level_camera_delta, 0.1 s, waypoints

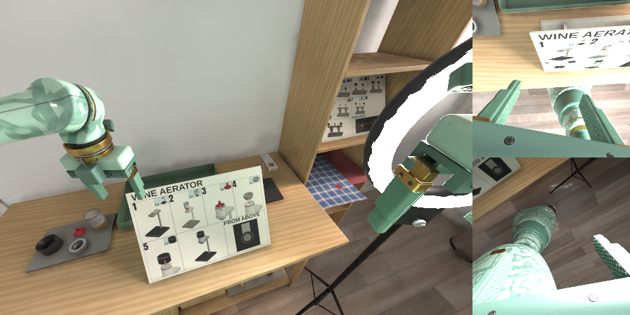R 225 183 116, 0 100 1, 100 0 1, 110. L -266 322 270, 0 100 0, 100 0 1, 79. Base. Camera 666, 0 62 78, 100 0 0

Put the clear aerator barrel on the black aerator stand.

R499500499499500500500 L500499500500500500500 B496627515
